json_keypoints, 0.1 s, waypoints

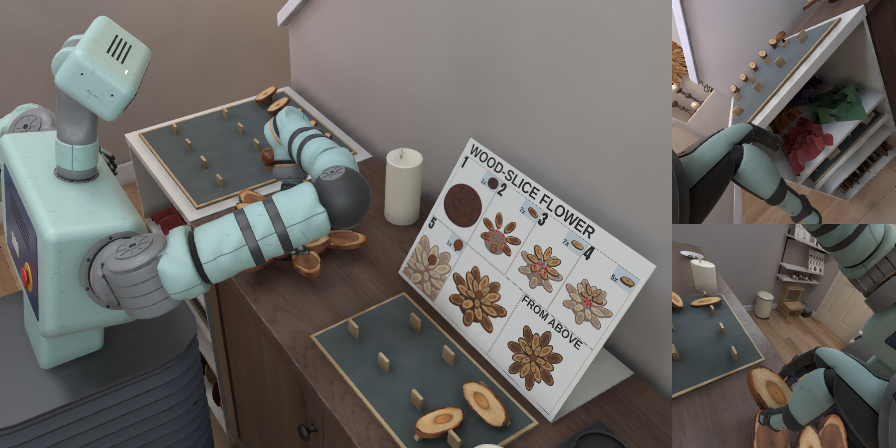R 424 -128 942, 31 -27 -91, -86 -49 -14, 38, tips 13 11 105, 19 62 105, 4 62 105. L 179 492 808, 0 0 -100, -100 0 0, 81, tips 13 10 103, 18 -89 104, 3 -90 105. Base. Camera -66 -1066 1816, 40 68 -62, 86 -51 -1
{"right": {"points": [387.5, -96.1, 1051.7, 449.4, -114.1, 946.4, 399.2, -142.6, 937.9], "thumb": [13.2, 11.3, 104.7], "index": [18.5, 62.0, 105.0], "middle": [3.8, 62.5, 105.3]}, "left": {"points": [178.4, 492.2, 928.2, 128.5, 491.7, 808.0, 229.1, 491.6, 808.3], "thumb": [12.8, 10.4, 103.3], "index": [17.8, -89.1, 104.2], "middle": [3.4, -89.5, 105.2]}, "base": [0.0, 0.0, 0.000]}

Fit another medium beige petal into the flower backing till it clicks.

{"right": {"points": [432.2, -21.0, 1039.5, 487.4, -57.2, 936.9, 445.2, -69.3, 928.2], "thumb": [14.9, 39.2, 97.7], "index": [17.5, 44.3, 100.1], "middle": [4.1, 51.3, 102.1]}, "left": {"points": [178.7, 491.5, 928.1, 128.4, 491.7, 808.2, 229.0, 491.7, 808.1], "thumb": [12.7, 10.3, 103.3]}, "base": [0.1, -1.1, 0.000]}
